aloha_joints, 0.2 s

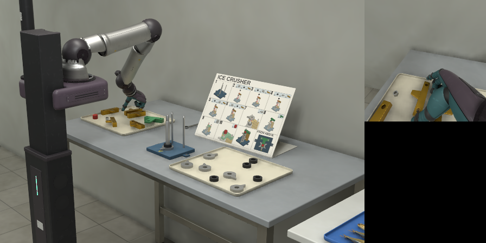R joints 8 80 42 99 22 -40 -19, 558 275 40, 8 48 -87, 99 -16 0, 71, tips 15 -12 123, 15 104 124, 6 44 74, -10 40 66, -21 39 59. Torso joints 861. Base. Camera -1142 -1862 813, 66 69 -30, 72 -69 0
[0.143, 1.395, 0.729, 1.724, 0.390, -0.705, -0.327, 0.74, 0.015, -0.012, 0.123, 0.015, 0.104, 0.124, 0.006, 0.044, 0.074, -0.010, 0.040, 0.066, -0.021, 0.039, 0.059, 0.861, 0.000, 0.000, 0.000]

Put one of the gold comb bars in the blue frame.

[0.139, 1.436, 0.720, 1.697, 0.355, -0.710, -0.314, 0.74, 0.015, -0.011, 0.123, 0.016, 0.106, 0.124, 0.006, 0.044, 0.073, -0.010, 0.040, 0.066, -0.021, 0.039, 0.059, 0.861, 0.000, 0.000, 0.000]
